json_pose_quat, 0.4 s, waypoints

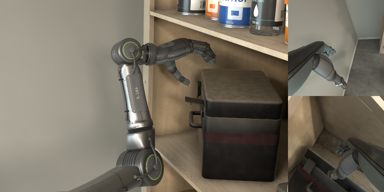R 781 -423 273, 51 -49 -71, 45 -55 70, 78, tips 18 9 148, 25 103 149, 5 106 149, -15 107 144, -32 105 130. L 347 563 330, 0 0 -100, -100 0 0, 114, tips 18 13 147, 25 -124 148, 5 -125 149, -15 -125 145, -33 -123 122. Camera -608 -831 631, 88 37 -30, 39 -92 1
{"right": {"position": [0.781, -0.423, 0.273], "rotation": [0.344, 0.865, 0.325, 0.168], "gripper": 0.078, "thumb": [0.018, 0.009, 0.148], "index": [0.025, 0.103, 0.149], "middle": [0.005, 0.106, 0.149], "ring": [-0.015, 0.107, 0.144], "little": [-0.032, 0.105, 0.130]}, "left": {"position": [0.347, 0.563, 0.330], "rotation": [0.000, 0.707, -0.707, 0.000], "gripper": 0.114, "thumb": [0.018, 0.013, 0.147], "index": [0.025, -0.124, 0.148], "middle": [0.005, -0.125, 0.149], "ring": [-0.015, -0.125, 0.145], "little": [-0.033, -0.123, 0.122]}}

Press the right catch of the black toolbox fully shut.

{"right": {"position": [0.695, -0.456, 0.277], "rotation": [0.370, 0.904, 0.196, 0.089], "gripper": 0.074, "index": [0.025, 0.102, 0.149], "middle": [0.005, 0.103, 0.149], "ring": [-0.015, 0.103, 0.144], "little": [-0.033, 0.105, 0.130]}, "left": {"position": [0.350, 0.564, 0.329], "rotation": [0.001, 0.707, -0.707, -0.001]}}
